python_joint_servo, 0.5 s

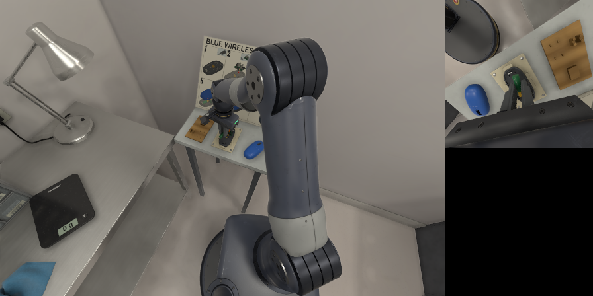R joints -30 45 81 0 54 -124, 484 248 911, 0 0 -100, 44 90 0, 12. Torso joints 521. Base. Camera 10 167 1533, 53 10 -84, 18 -98 0
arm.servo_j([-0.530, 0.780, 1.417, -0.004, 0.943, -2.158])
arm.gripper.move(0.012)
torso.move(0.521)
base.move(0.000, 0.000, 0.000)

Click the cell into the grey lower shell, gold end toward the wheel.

arm.servo_j([-0.516, 0.806, 1.442, -0.005, 0.895, -2.429])
arm.gripper.move(0.000)
